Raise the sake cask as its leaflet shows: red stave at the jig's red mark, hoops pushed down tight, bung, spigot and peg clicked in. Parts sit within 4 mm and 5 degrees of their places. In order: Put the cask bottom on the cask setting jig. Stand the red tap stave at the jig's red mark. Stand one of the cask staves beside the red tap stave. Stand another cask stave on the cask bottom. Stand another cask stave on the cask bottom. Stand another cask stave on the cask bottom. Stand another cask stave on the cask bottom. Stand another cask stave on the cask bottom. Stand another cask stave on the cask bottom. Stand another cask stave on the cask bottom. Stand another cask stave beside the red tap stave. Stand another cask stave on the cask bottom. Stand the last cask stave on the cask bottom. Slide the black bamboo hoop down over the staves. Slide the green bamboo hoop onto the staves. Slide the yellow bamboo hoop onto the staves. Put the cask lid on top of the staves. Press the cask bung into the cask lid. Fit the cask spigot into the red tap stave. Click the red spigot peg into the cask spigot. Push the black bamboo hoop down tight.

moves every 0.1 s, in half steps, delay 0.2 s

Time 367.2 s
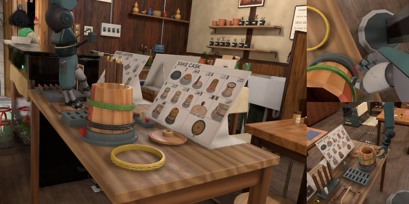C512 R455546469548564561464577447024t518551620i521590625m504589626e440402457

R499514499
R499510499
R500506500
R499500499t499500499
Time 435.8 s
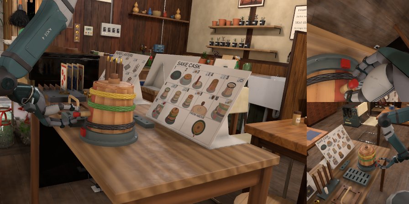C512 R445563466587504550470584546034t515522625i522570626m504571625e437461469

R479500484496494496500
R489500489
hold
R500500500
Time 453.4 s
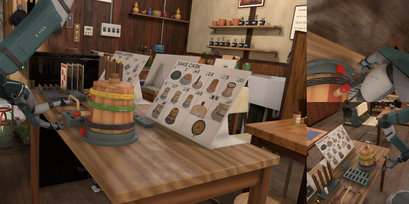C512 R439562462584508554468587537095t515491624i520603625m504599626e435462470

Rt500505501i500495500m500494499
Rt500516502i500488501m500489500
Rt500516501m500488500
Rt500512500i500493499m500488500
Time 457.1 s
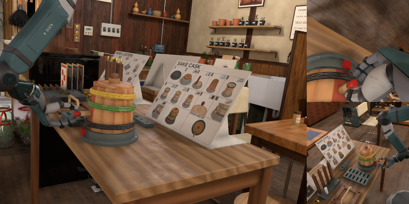C512 R445563466584507554471590534029t515525624i521569625m504569625e438457469

Rt500503500m500495500
Ri500496500m500495500
Rt500503500i500496500m500495500
Rt500503500i500496500m500495500
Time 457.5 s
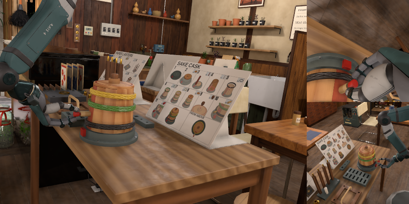C512 R445563466584507554471590534020t516529624i521565625m504562625e438457469

Rt500503500i500496500m500495500
Rt499503500i500496500m500495500
Rt499499500i500496500m500497500
Rt500502500i500499500m500499500
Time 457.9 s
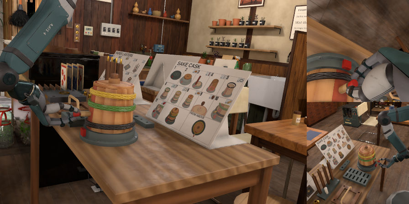C512 R445563466584507554471590534012t516531624i521560625m504557626e438457469

Rt501507498i500498499m500499499
Rt501512497i500496498m500498498
Rt501512497i500494498m500497498
Ri500493498m500495498
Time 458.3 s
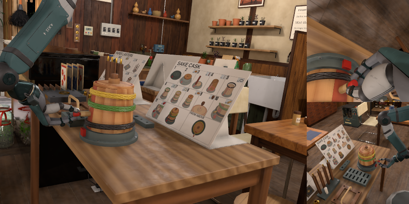C512 R445563466584507554471590534011t516532624i521559625m504556626e438457469

Rt500507499i500495499m500496499
Rt500506498i499495498
hold
Rt500507498
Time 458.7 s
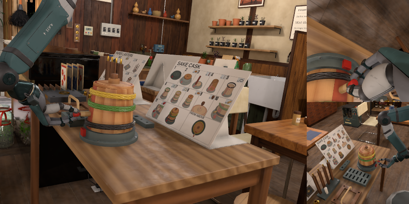C512 R445563466584507554471590534009t516533624i522559625m504555625e438457469

R499500499
R496500496
R493502496
hold
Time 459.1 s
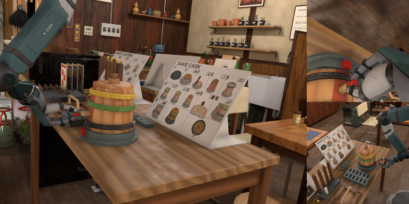C512 R445563465584507554471590534009t516533624i521559625m504555625e438458469

R497500497500500500500
hold
R499500499
hold
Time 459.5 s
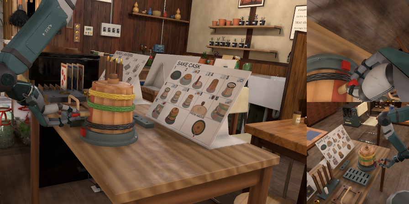C512 R444563465584507555471590534009t516533624i521559625m504555625e438458469

hold
R493500496500498500500
R485500490
R479500484500496500500
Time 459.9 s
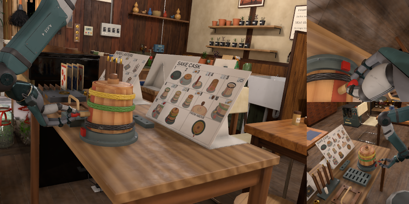C512 R444563465583507555471590534009t516533624i521559625m504555625e437458469

R476498484
R485500490
hold
R500500500
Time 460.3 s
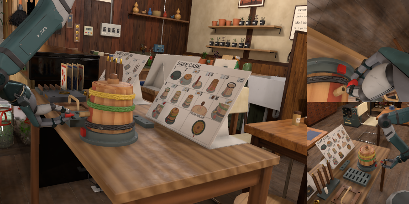C512 R439563462582507557470590533009t516533624i521559625m504555625e436461470

hold
R501500501
R510500507504502499500
R518502513509504497500
R520502512506504497500
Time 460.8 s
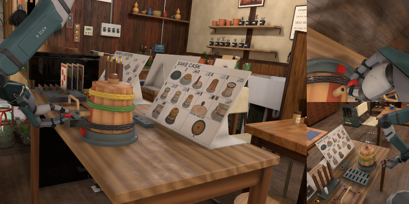C512 R439563462582506556470589533009t516533624i521559625m504555625e435462470

R517502509
R513500507499500499500
R510500507
R507500504499500499500
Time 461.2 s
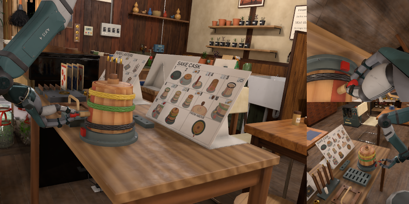C512 R443563464584503555473589537009t516533624i521559625m504555625e437462469

Rt500509498
Rt500510497i500495499
Ri500494498m501497498
Rt500511497i500493498
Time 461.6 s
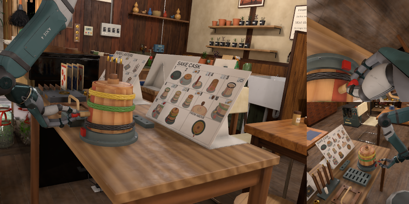C512 R444563465584503555473589536009t515533624i521559625m504555625e437461469

Rt501510497m501496498
hold
hold
hold
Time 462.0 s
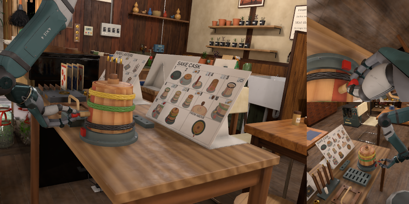C512 R444563465584503555473589536008t515534624i521558625m504555625e437461469

R507498504t501512496i499492497
R513498507497500500500t501520493i499487495m500493497
R514498509t502521492i499486495
R514498509499500499500i499485494m500493497
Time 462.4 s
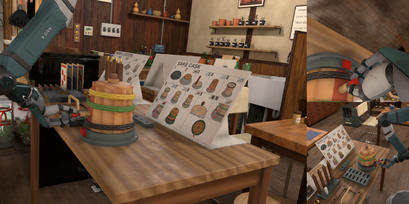C512 R445563466584503555473590536007t516535624i521558625m504555625e438460469

R508498506499500499500i498485494m501493497
hold
hold
Rt501515495i499488496m500495498
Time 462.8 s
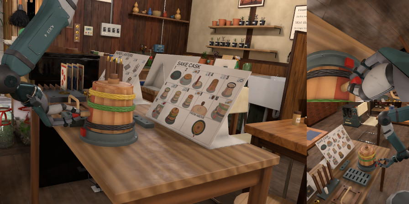C512 R447563466584503555474590534005t516536623i522558625m504553624e439458468

Rt500505499i500496499m500498500
Rt500499500i500501500m500501500
Rt500497500i500503500m500504500
Rt499496500i500505500m500506500
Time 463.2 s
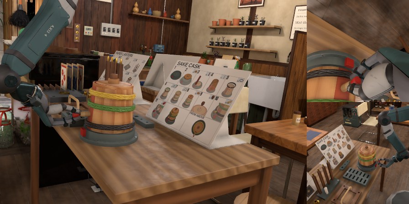C512 R447563466584503555474590534006t516535624i522558625m504553625e439458469

R503500503t499483500i500517500m500520501
Rt499485500i499515500m500522501
Rt500489500i499510500m500518501
Rt500497500m500506500
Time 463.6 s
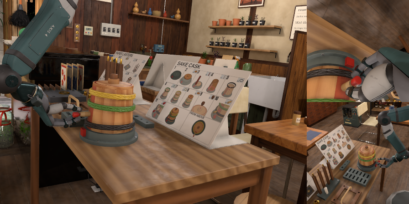C512 R447563467584503555474590534035t515522624i522573626m504570625e439458469

hold
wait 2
R499500499
R489500491500498500500
R478500486
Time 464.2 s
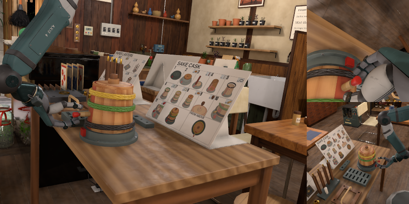C512 R447563467584503555474590534042t515519624i521575626m504576625e439458469

R473498484496496504500
R476498484490496507500
R483496488486498511500
R490494496481498515500
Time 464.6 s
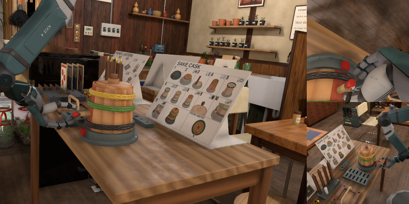C512 R443563464582506556472591531042t515519624i521575626m504576625e437459469

R493494498477498517500
R493494498477498517500
R496494499479500518500
R496494499479500518500
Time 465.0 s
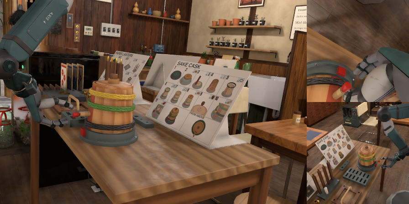C512 R440562463580523555461591518042t515519624i521575626m504576625e437450471

R496496499480500514500
R497496500484500512500
R497498500490500507500
hold
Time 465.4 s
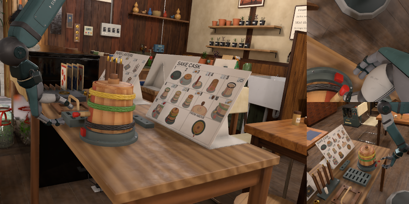C512 R439562462576540551451587504042t515519624i521575626m504576625e436438472

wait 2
Rt504502501i500504500m500500501
Rt529516498i501519499m500510502
Rt549537486i503541492m500533503
Rt548557468i505558475m500563487
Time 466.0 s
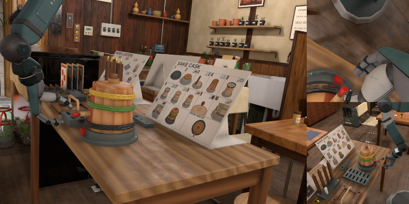C512 R439562462575543550449586502042t516519624i521576626m504576625e436434472

Rt520565456i504544477m500562477
Rt492554460i502522484m501536481
Rt488529477i501509492m501513490
Rt493508494i499501500m500501499
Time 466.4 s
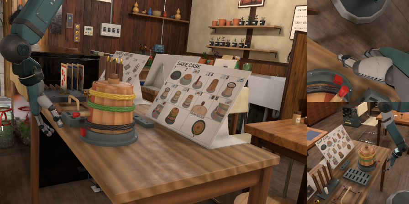C512 R439562462575543550449586502041t572583589i526636604m504642612e436434472

Rt499492507i494479516m499479513
Rt493478514i490445528m499432515
Rt482466512i493421521m501404482
Rt469458501i497431507m503423455
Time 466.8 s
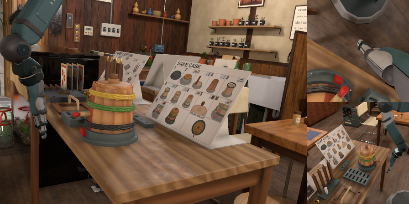C512 R439562462575543550449586502020t560597580i522628612m504635617e436434472

Rt470464493i501457497m502464454
Rt480476494i501485497
Ri500497499m500499492
Ri500498500
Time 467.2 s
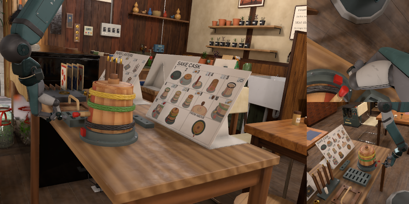C512 R439562462575543550449586502000t533557585i517554626m506545582e436434472

R506500503t497498498i500497499
R515500507499500499500i500497499
R521500510
R520500512
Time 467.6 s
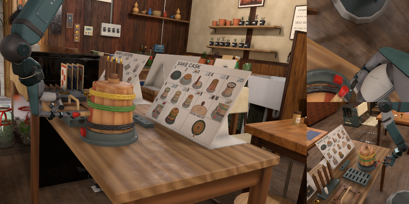C512 R439562463575543550449586502000t523545582i517549625m506544574e436434472

R514500512
R511500511500500500500
R514500512i500501500
R517500514500500500500
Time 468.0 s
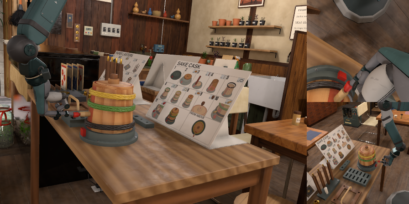C512 R442562465576543549450587501000t521544581i517547624m506544574e438432471

R517500514i500502501
Ri500501500
R515502513501500499500
Ri500502501
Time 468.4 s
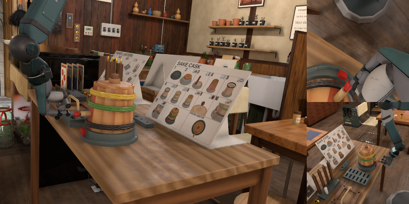C512 R443562465575544549449586500000t521544581i517548624m506544574e438431471

Ri500501501
Ri500502501
hold
hold
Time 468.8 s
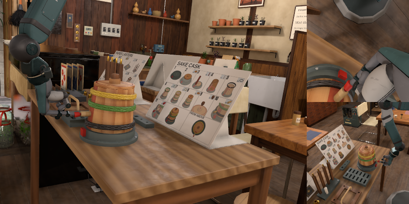C512 R443562465575544549450586500000t521544581i517549625m506544574e438431470

R518504516
R521506519i499500500
R524506522501500499500i500499500
R526506524
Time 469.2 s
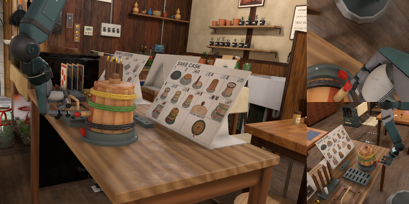C512 R443562465575544549449586500000t521544581i517549625m506544574e438431470

hold
hold
Ri500497499
hold
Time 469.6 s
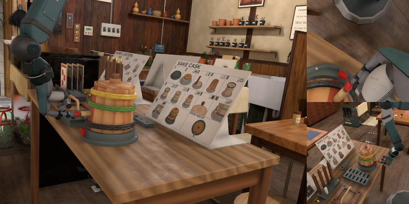C512 R443562466575545548449586499000t521544581i517550625m506544574e438431470

hold
R515502513i500496499
R504502504
R493500496504500499500i501495498
R485498490509502497500
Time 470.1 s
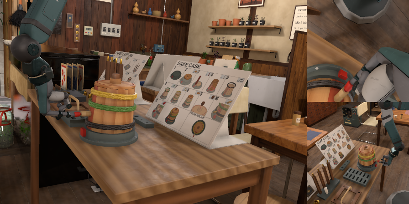C512 R443562466575544549449586499000t521544581i517549625m506544574e438431470

R485500487516502493500
R487504490521504488500
R492506491526504486500i499504501
R493506493529504486500
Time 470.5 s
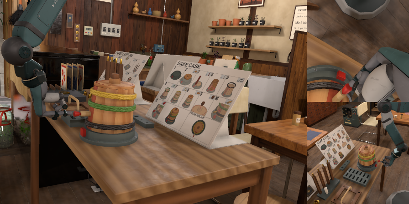C512 R441562464578537551453588508000t521544581i518544623m506544574e437436472

R493506493529504486500
R493504493529504486500i500502501
R493504493524504488500
R494504494521502490500
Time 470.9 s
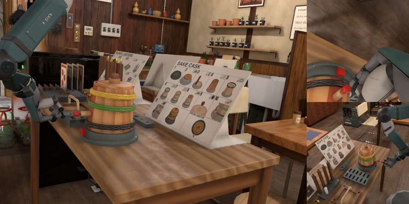C512 R439562462583516554464588530000t521544581i518546624m506544574e436455471

Ri500502500
R499502499504500499500
R500500500
Ri499502501
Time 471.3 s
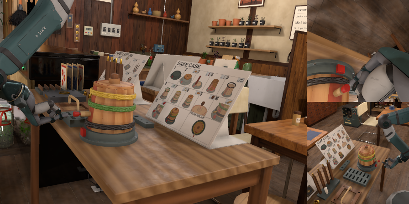C512 R439562462584507554468587538000t521544581i518546624m506544574e435462470

hold
Rt500501507i499510503m500500504
Rt498493527i499528505m499502521
Rt496470542i501542503m498523542
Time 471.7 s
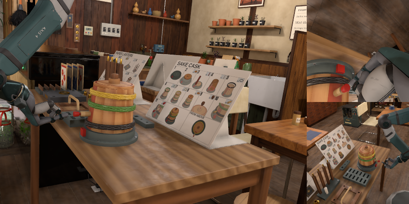C512 R439562462584507554468586539000t521544581i517548625m506544574e435462470

Rt495447534i503546497m498555544
Rt496453516i502529496m499553528
Rt498470501i504518496m500540509
Rt499488498m500518500
